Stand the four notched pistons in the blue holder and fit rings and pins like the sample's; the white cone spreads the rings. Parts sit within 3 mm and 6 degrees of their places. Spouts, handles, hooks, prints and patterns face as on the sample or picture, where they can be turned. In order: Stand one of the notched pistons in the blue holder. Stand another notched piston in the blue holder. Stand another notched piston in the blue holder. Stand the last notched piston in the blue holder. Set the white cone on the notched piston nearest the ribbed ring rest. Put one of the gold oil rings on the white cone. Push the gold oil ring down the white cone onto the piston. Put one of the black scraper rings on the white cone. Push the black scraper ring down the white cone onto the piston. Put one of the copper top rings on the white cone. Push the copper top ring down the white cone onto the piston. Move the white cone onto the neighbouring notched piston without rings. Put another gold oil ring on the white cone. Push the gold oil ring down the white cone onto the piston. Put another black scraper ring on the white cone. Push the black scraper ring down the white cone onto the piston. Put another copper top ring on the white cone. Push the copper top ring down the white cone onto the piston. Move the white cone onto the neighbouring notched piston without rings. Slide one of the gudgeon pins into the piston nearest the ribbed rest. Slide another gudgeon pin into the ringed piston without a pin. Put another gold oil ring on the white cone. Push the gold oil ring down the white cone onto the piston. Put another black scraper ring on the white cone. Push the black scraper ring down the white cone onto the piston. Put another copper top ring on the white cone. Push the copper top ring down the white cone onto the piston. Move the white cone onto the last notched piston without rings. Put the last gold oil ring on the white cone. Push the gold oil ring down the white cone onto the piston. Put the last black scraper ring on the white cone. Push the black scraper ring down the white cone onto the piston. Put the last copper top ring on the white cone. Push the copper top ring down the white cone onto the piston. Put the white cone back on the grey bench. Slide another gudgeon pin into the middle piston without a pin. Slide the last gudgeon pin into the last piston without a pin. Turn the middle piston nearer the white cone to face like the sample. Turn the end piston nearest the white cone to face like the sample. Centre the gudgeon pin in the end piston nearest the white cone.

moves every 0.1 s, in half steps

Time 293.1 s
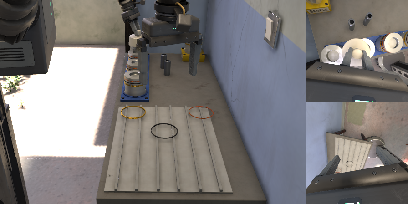C528 R509577418500600500410500457110e466498375 L485632680538591483460499408028e408552660

Re500500500 L503496608502462500500e545498492
L503496598502464500500e551504491
L500506567502476500500e543516491
L499514535500486500500e531514491
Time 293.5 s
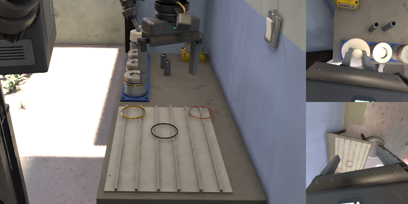C528 R509577419500600500410500457110e467498374 L485633703542591494486500401028e417553658

L499512513e515510495
Le504502499
hold
hold
